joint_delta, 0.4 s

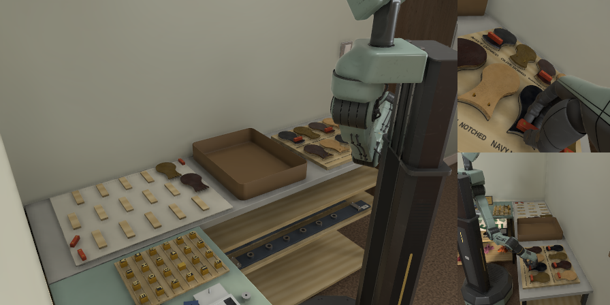R joints 119 41 74 32 -94 -54, -140 -634 52, 0 0 -100, 54 -84 0, 8, tips 19 41 148, 31 68 149, 8 69 149, -14 52 67. Torso joints 564. Base. Camera 403 1116 879, 4 -89 -45, -100 -4 -2

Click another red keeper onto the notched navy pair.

R500502502500496502504t500498500i500502500m500502501r500500500 B500500500
